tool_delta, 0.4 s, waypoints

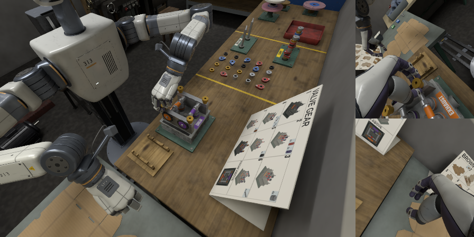R -169 521 111, -1 100 0, 83 1 -56, 24, tips 15 27 124, 23 66 126, 7 67 125, -9 40 66, -21 39 59. L -81 492 431, 1 100 -1, 68 0 73, 17, tips 14 -30 124, 24 -64 126, 6 -62 125, -10 -43 56, -22 -42 51. Camera 657, -5 80 60, 100 6 0

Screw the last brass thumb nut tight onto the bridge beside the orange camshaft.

R500499499500500500499t500500500i500500500m500500500l500500499 L504500500501502582498t501500500i500499500m500499500r500500500l501501500
